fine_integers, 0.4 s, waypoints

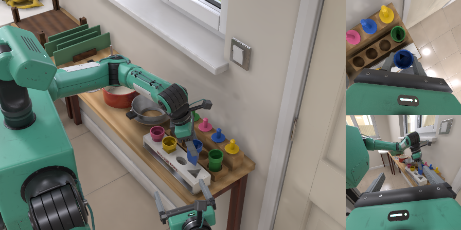R 381 -262 288, 16 98 -7, 98 -15 9, 110. L 559 -1 149, 30 -16 -94, -48 -88 0, 50. Camera 18 -1002 1238, 32 69 -64, 91 -42 0
38126,-26226,28799,-13409,-12523,-13528,11000,55940,-60,14905,29188,-7405,5142,5028

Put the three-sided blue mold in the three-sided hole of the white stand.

38095,-26207,28818,-13414,-12531,-13519,11000,54893,-2918,14186,28581,-8958,4988,4715
